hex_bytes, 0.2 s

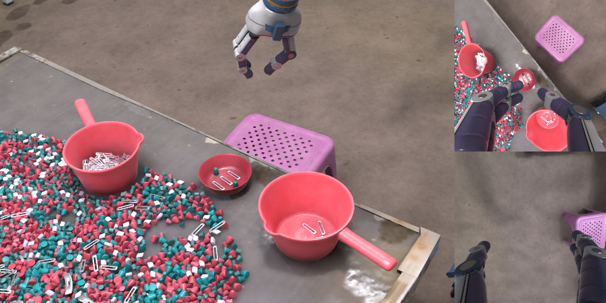R 400 689 1412, 0 100 0, -62 0 -78, 126, tips 0 -75 146, 12 74 147, -12 74 147. L 8 628 943, -26 95 17, 96 24 16, 22, tips 0 20 146, 12 -19 147, -12 -19 147. Camera 891, -5 66 75, 100 8 0

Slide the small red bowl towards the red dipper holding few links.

8008008008008008000008008008008008008008008008007C17C080E8906AD816D31800800800800800800800800800
